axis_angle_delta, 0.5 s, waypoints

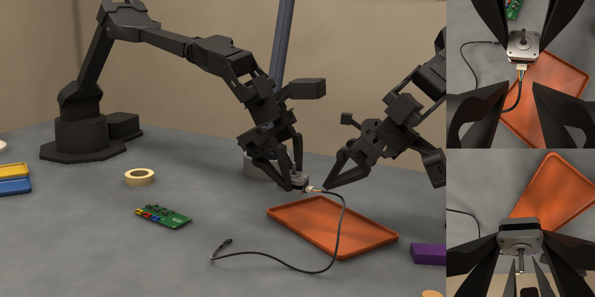R 239 145 95, 1 50 -86, -100 0 -1, 41. L 237 210 102, 8 -59 -80, -100 -4 -6, 28. Camera 942 388 382, -84 -44 -31, -46 89 0

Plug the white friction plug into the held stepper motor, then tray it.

right position: -1.8 1.1 -1.3; rotation: 0.13 0.00 0.99 7.5; gripper: 3.1
left position: 0.1 6.7 2.8; rotation: -0.25 -0.96 -0.13 0.6
